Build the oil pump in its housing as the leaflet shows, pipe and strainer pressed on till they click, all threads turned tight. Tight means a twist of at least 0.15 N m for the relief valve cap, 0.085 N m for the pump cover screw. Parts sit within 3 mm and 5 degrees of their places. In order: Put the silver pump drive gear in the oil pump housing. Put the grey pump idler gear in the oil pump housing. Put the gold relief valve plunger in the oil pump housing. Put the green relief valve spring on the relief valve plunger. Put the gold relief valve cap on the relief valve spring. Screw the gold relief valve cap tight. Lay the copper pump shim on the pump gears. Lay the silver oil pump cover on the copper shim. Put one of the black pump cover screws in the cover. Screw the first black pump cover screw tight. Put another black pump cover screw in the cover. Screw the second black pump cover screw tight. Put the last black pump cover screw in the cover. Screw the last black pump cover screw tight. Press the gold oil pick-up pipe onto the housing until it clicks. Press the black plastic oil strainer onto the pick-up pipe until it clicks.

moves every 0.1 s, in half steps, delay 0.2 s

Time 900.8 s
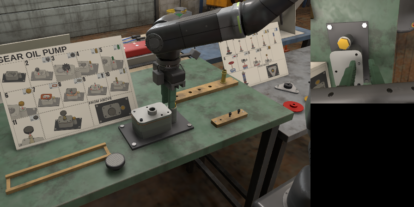C533 R513612423500600500561500421026e583512374

R607516534501422499500
R607516534501422499500
R607518534501422499500
R605522533500424497500
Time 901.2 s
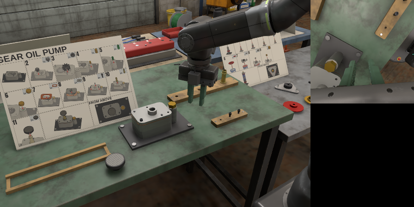C533 R536615430499600500594501467026e593510373

R601528531500428497500
R581538526501440499500
R555544518501458499500
R528530508501478499500
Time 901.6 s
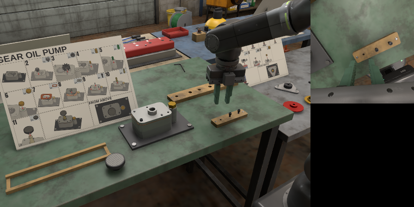C533 R558621437499600500598501520026e598509373

R509510503
hold
hold
hold
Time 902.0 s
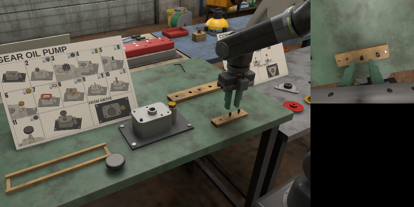C533 R563626439500600500594500534026e597509374

hold
R499500501
hold
hold
hold
